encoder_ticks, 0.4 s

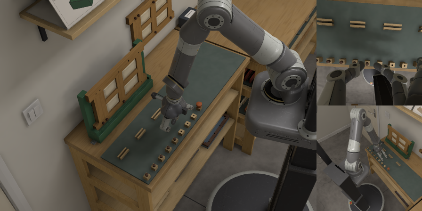R joints -23 38 -13 130 36 11 77, 476 67 113, 11 -2 -99, -25 -97 -1, 24, tips 0 -25 176, 30 124 157, 0 22 178, -30 125 157. Torso joints 953. Base. Camera 113 1133 1505, 24 -62 -75, -95 -31 -5
1785,2484,1895,3522,2462,2170,2921,24,0,-25,176,30,124,157,0,22,178,-30,125,157,953,0,0,2048

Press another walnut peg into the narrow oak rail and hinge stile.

1789,2566,1879,3430,2374,2370,2916,24,0,-25,176,30,124,157,0,22,178,-30,125,157,953,0,0,2048
